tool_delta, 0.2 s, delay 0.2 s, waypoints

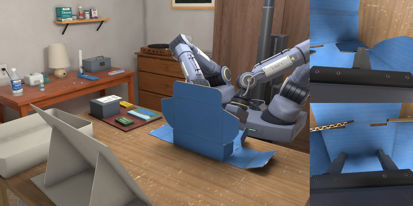R 173 555 1111, 0 100 0, 63 0 78, 76. L 266 485 965, -31 88 -35, -59 -47 -66, 0. Base. Camera 570, 0 33 94, 100 1 0

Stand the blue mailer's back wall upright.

R501501513500500501501 L501494506501500499500 B500500500
